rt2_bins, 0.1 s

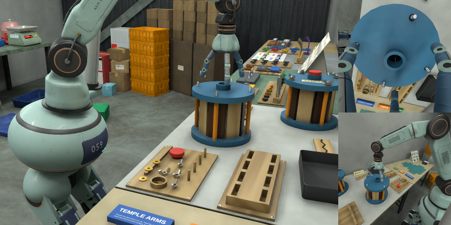R 420 281 229, 0 -1 -100, 99 -15 0, 142, tips 0 -82 147, 71 41 147, -71 41 147. Base. Camera 698 -905 516, -36 87 -33, 92 38 0

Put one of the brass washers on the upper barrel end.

0 127 128 134 128 128 128 0 128 133 128 125 126 128 131 126 128 128 128 128
